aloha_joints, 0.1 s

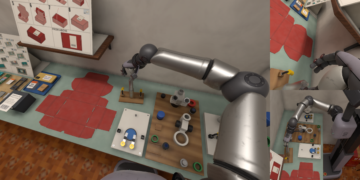R joints 102 27 80 93 -86 -49 12, 527 71 246, -1 0 -100, 58 82 0, 41, tips 12 12 104, 20 66 106, 5 67 106, -8 34 55. Torso joints 819. Base. Camera 124 5 683, 59 5 -81, 8 -100 0
[1.784, 0.480, 1.392, 1.615, -1.505, -0.853, 0.207, 0.51, 0.012, 0.012, 0.104, 0.020, 0.066, 0.106, 0.005, 0.067, 0.106, -0.008, 0.034, 0.055, 0.819, 0.000, 0.000, 0.000]

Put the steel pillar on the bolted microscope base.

[1.718, 0.458, 1.417, 1.490, -1.406, -0.848, -0.047, 0.51, 0.013, 0.012, 0.104, 0.020, 0.067, 0.106, 0.005, 0.067, 0.106, -0.008, 0.034, 0.055, 0.819, 0.000, 0.000, 0.000]
